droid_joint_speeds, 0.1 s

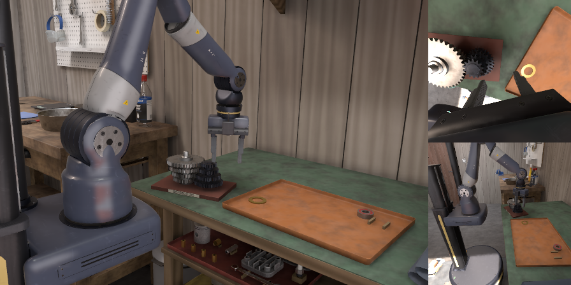R joints 2 29 99 0 52 -45, 453 -19 112, -1 1 -100, 68 -73 -1, 61. Torso joints 525. Base. Camera -332 -749 422, 69 68 -24, 71 -71 2

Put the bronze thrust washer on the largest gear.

[0.46, 0.35, -0.20, -0.03, -0.18, -0.75, 0.44, 0.000, 0.000, 0.000, 0.00]
